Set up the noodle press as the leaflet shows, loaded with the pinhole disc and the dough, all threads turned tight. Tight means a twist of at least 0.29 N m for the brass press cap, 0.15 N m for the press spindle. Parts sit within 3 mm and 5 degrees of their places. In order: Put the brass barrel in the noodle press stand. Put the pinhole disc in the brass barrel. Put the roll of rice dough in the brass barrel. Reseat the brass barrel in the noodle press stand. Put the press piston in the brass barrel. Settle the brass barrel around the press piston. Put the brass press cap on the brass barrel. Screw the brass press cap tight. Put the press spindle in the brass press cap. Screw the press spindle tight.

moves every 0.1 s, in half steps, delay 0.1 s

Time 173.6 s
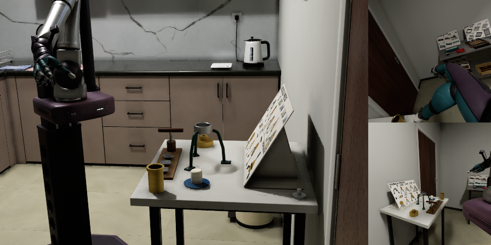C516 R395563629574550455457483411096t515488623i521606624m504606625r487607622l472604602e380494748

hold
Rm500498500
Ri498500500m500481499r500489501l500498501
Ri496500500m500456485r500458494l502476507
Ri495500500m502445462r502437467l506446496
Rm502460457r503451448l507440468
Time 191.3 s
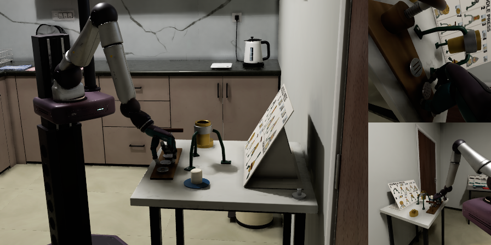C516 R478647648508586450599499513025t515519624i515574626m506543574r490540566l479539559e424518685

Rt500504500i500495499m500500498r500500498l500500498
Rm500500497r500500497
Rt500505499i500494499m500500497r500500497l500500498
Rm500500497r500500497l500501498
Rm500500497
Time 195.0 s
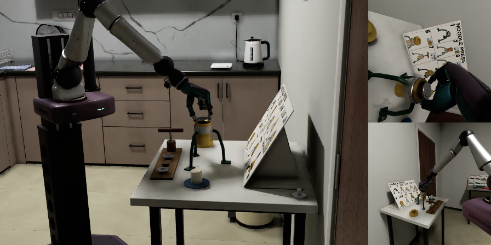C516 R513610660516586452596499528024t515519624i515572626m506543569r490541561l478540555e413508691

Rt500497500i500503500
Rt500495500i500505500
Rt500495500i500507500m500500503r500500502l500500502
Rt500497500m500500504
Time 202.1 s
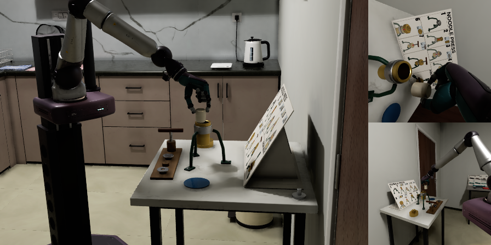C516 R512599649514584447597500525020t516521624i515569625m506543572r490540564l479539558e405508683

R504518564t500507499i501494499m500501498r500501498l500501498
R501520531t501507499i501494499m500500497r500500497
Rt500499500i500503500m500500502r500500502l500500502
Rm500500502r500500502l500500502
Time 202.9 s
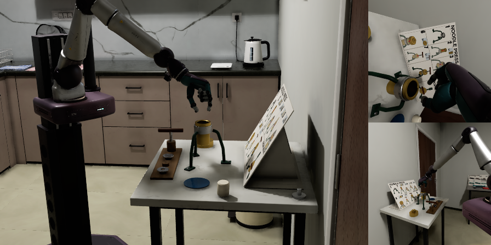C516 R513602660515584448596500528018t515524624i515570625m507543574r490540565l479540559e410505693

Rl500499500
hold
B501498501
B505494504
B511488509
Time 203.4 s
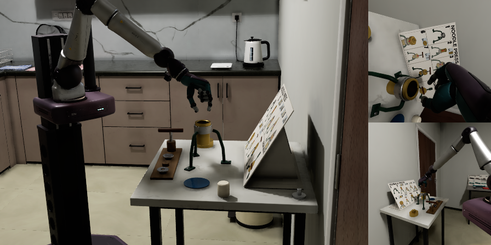C516 R513602660515584448596500528018t515524624i515570625m507543574r490540566l479539559e410505693

B517482513
B523476517
B528471521
B532466525
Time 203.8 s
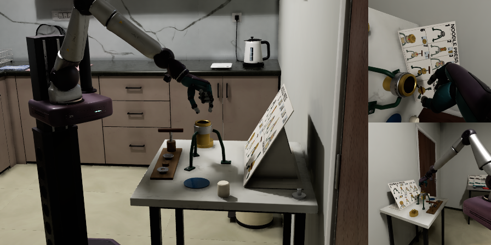C516 R514602655518584448595500532018t515524624i515570625m507543574r490540566l479539559e410505685

B536462528
B541458531
B544455533
B546452535
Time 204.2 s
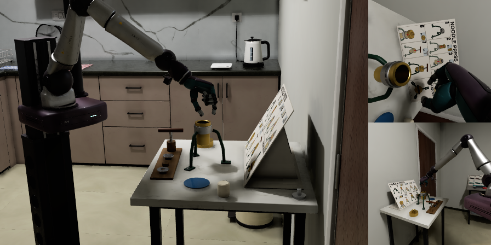C516 R518602645522584450592500540018t515524624i515570625m507543574r490540566l479539559e411505667

B548451536
B550449538
B551448538
B551448538
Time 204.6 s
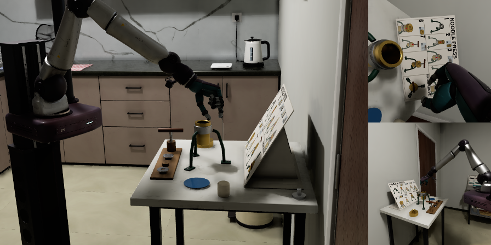C516 R523602633527584453587500550018t515524624i515570625m507543574r490540566l479539559e414505643

B550449538
B548450537
B546452536
B544455533
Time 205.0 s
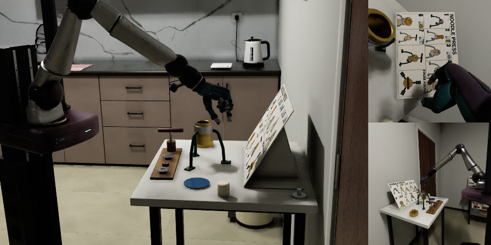C516 R530602620532584456581500559018t515524624i515570625m507543574r490540566l479539559e421505619

B541459531
B537462528
B532466525
B527471521
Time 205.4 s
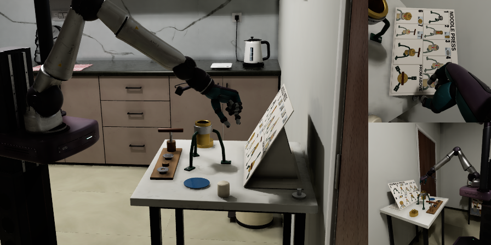C516 R537602611536584459575500566018t515524624i515570625m507543574r490540566l479539559e428505600

B522476517
B517482513
B512488509
B506494505
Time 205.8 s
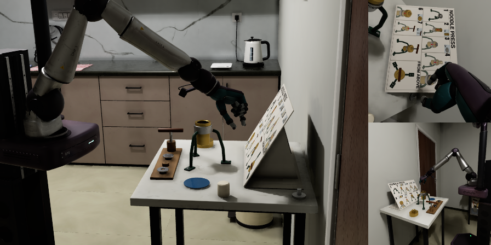C516 R540602607538584461572500570018t515524624i515570625m507543574r490540566l479539559e433505589

hold
hold
hold
hold
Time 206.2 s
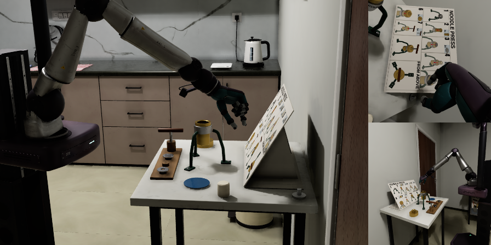C516 R541602607538584461571500570018t515524624i515570625m507543574r490540566l479539559e434505587

hold
hold
hold
R484520481500502500500t500492501i500508500
R472542461t500490501i500510500
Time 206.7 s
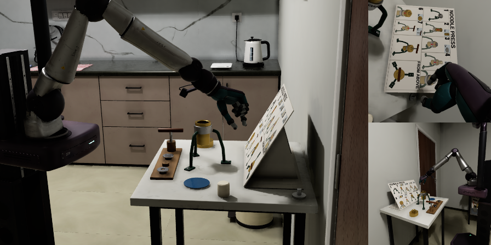C516 R541602607538584461571500570018t515524624i515570625m507543574r490540566l479539559e434505587

R459566441502506501500t500491500
R452578434502508501500
R450588430503508502500
R452590431502508501500
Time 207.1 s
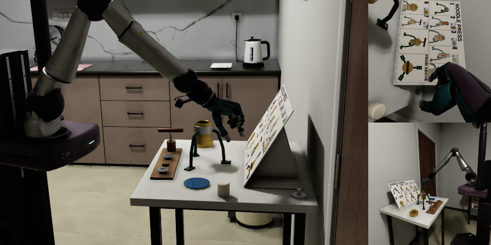C516 R535612599537584461573500568033t515514624i515580625m507543574r490540566l479539559e435505592

R456592436502508501500
R461592445502508501500
R472584461502508501500
R482572474
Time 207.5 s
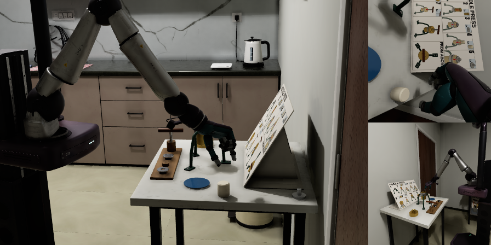C516 R528628588534585460576500565033t515513624i515580625m507543574r490540566l479539559e442509598

R491544488
R494522495
hold
R497500498
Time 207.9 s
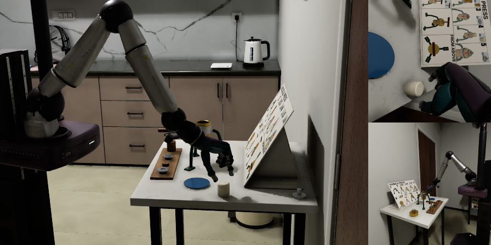C516 R526637585533586460578500563033t515513624i515580625m507543574r490540566l479539559e448515600

hold
hold
R499512502
R499528502
R499536502
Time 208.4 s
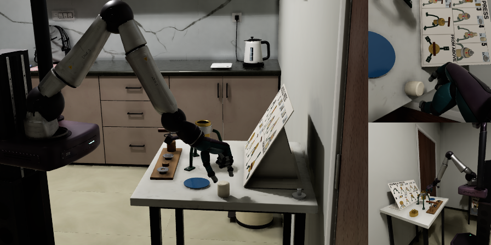C516 R526638585533586460578500563033t515513624i515580625m507543574r490540566l479539559e449515600

R498532499
R497520500
hold
hold
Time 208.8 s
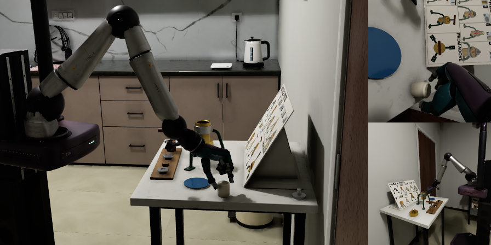C516 R526644585533586460578500563033t515513624i515580625m507543574r490540566l479539559e452519602

R498498499
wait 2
Rt500506500i500490500
hold
Rt500506500i500495500
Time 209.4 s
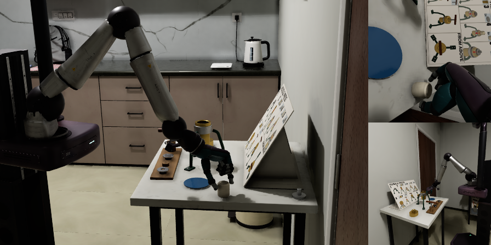C516 R526644585533586460578500563031t515514624i515578626m507543574r490540566l479539559e453519602

Rt500504500i500497500
Rt500504500
Rt500504500i500498500
Rt500502500i500496499m500500499
Rt501506499i501492498m500500497r500500497l500501498
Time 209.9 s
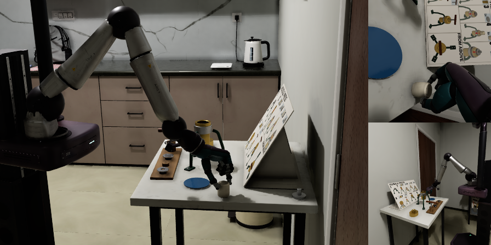C516 R526644585533585460578500563021t515521624i515571626m507543574r490540566l479539559e453519602

Rl501500497
Rt501507499i501492499m500500497r500500497l501501497
Rt500507499m500500497r500500497l501501498
R497494500m500500497r500500497l500500498
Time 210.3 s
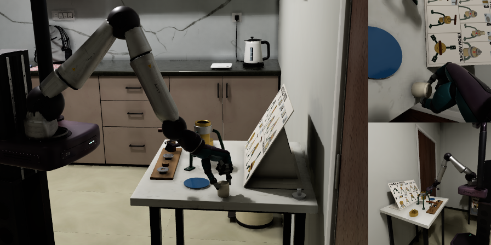C516 R526644585533585460578500563019t515522624i516568625m507543571r490540563l479540556e453519602

R497480500t500506499i500494499m500500497r500500497l500500498
R496460502500498500500t500504499i500496499m500500497r500501498
R494436515500494500500t500503499i500498499m500501499l500501499
R489416537500490500500t500502500m500501501r500501501l500500501
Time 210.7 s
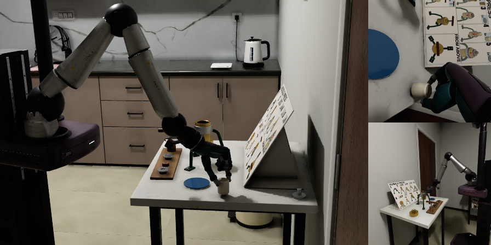C516 R526640586533585460577500563019t515522624i515568625m507543567r490541559l479540554e451517601

R486406562500484500500t500501500i500499500m500500502r500500502
R481408581500482500500t500504499i500496499
R478416591500480500500t500506499i500495499r499500500
R478422599500480500500i501495499m500500499
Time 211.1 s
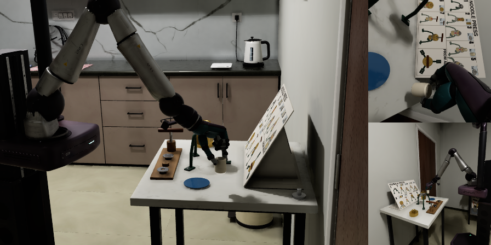C516 R524625596536585463571500570019t515522624i515568625m507544568r490541561l478540555e439508599

R477428603500478500500i501495499r500501499l501501499
R477434606500478500500r500501499
R475438609502476501500
R474442611502476501500r500500499
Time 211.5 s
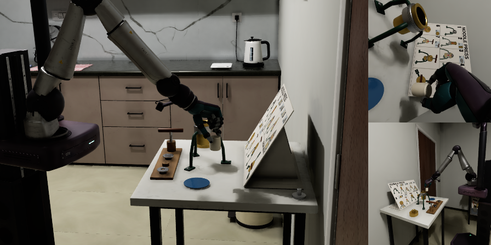C516 R521613615541585468562500579018t515523624i515568625m507544567r490542560l479541554e429501599

R475442612500476500500t500504499
R475446612501478498500
R476450615501478498500
R475454616500480500500
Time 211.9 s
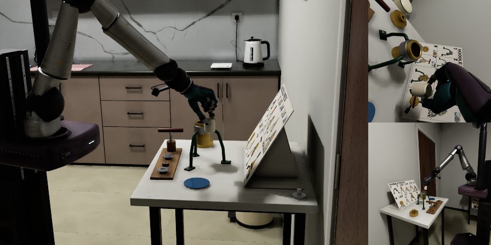C516 R517604634545585474551500586018t515523624i515568625m507544567r490541560l479541554e424499593

R474464613500480500500t500505499
R476476607502484501500t500506499i501494499m500501499
R479496587502486501500l500500499
R484516561m500500498r500501499
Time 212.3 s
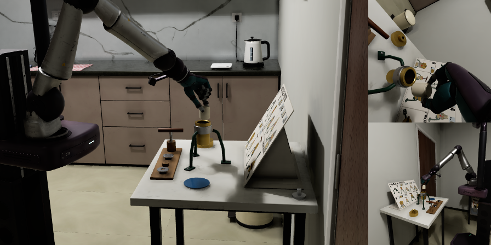C516 R514598654547586479541500591018t515523624i516568625m507544567r490541560l479541554e425500593

R490524533501494498500i500495499
R493518512
Rt500504499i500496499m500500501
R497500498t500504500r500499500
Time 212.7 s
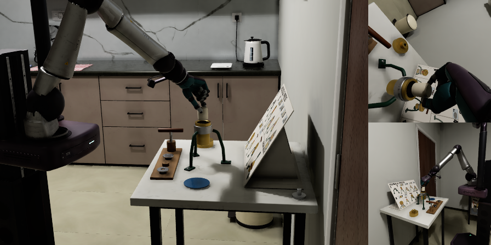C516 R513602660548585481538500593018t515523624i515568625m507544565r490542559l479541553e427500599

Rt500503500r500499501l500500501
Ri501497500m500500501
R497500500t500503500m500500502r500500501
R497510500t500502500i500498500r500500502l501499501
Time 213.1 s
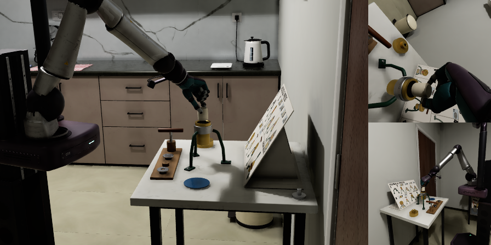C516 R513602660548585481538500593018t515522624i515568625m507544567r490541560l478541554e427500600

R497522500t500501500i500498500m499500502l501499502
R497530500i500499500m499500502r500499502
R498532499m500500503r500499502l500500502
R497532498t500501500e494506564
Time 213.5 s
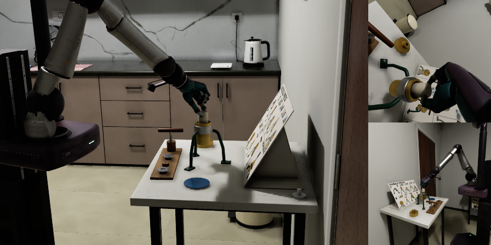C516 R513606660548585481538500593019t515522625i515569626m506544569r490541562l479540556e427500605

R497528498m500500502r500500502l500500502e492506560
Re493506545
R498506499t500501499m500500501
Ri500499499m500500501
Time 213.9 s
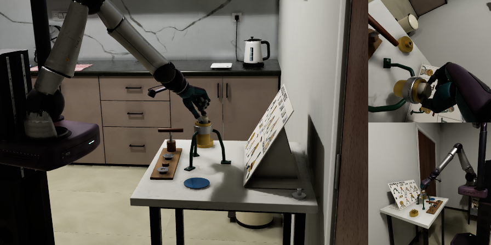C516 R513610660548585481537500593020t515521625i516569626m506544572r490540564l479540558e426501615

Rt500501500r500500501
Rm500500501
Rt500505499i500495499r499500500
Rt500503500i500498500r500500499
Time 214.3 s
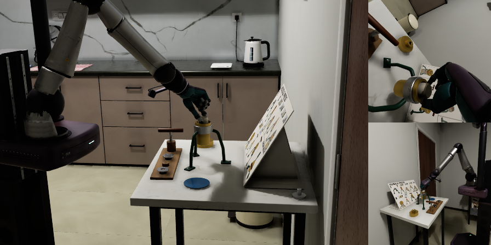C516 R513611660548585481538500593020t515521625i516569625m506543573r490540565l479540558e425501616

R496498499t500499500i500501500
Rt500497500i500503500
Rt500495500i500504500m500500499
Rt500495500i500508500m499500500r500500501
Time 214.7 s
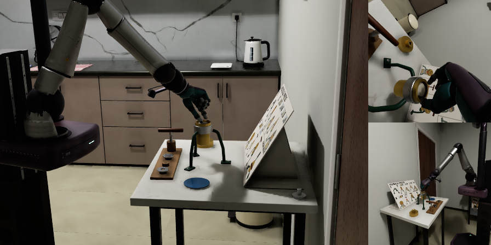C516 R513611660548585481538500593022t515520624i515571625m506543573r490540564l479540558e425501616

Rm500500501l500500501
Rr500500502
hold
Rm500500501l500499501
hold
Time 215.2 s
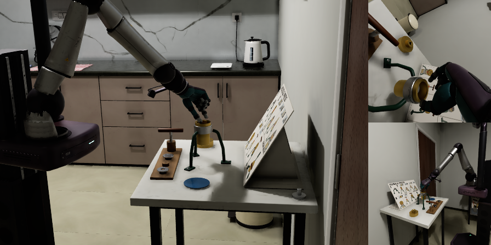C516 R513611660548585481538500593030t515516624i515578625m506543574r490540566l478539560e425501616

hold
R498484499499500502500t500503500i500498500
R498472499t500508499i500494499m500500498r500500498l501501498
R501456496t500502500i500499500m499500500r499500500l501500500
R512452481t500501500i500499500m500500501
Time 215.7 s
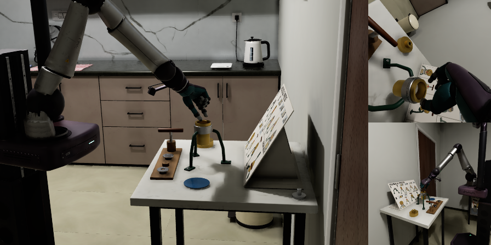C516 R513608660548586480538501593023t515520624i515574625m506543573r490540565l479539559e426501611

R527452465501500498500t500502500i500497500m500500501r500500501l500500501
R539454452t500499500i499499500e528520393
R553462437t500499500
R565470424
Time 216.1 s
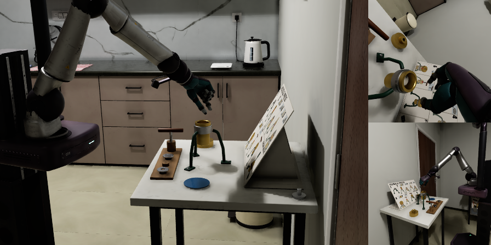C516 R518601654548585480538500593023t515520624i515573625m506543574r490540566l479539560e431503592

R571480416
R565484421
R541490446
R519494472
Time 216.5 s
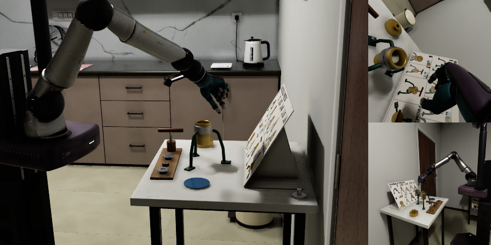C516 R530597641548586481538500593024t515519624i515574625m506543574r490540566l479539560e437510574

hold
R498498499
hold
hold
R478504519t500489500i500511500
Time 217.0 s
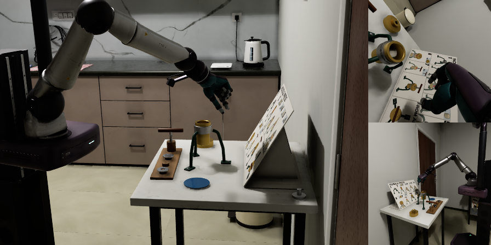C516 R531597639548586481537500593024t515519624i515574625m506543574r490540566l479539560e438513570

R459512541500498500500t500483500i500517500
R438518566500496500500
R428524576500494500500
R428530576
